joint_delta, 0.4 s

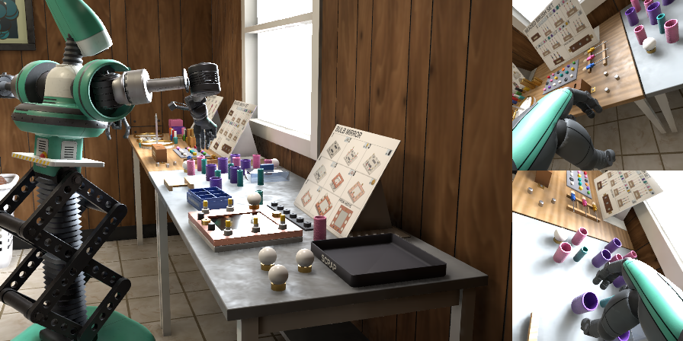R joints 109 48 -111 109 67 -45 44, 537 -92 898, 1 0 -100, 87 49 1, 55, tips 15 12 125, 24 82 125, 6 82 125, -10 40 66, -22 39 60. L joints 97 99 -95 125 73 -50 22, 444 359 913, 0 -1 -100, -98 18 0, 60, tips 15 -9 124, 24 -85 125, 6 -84 125, -10 -40 66, -22 -39 60. Torso joints 225. Base. Camera -908 -1744 1222, 72 67 -19, 68 -73 -1

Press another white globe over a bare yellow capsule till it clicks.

R500502500500500501499499t500500500i500500500m500500500r500500500l501500500 L500499500501498499502499t500500500i500500500m500500500r500500500l500500500 B541593499
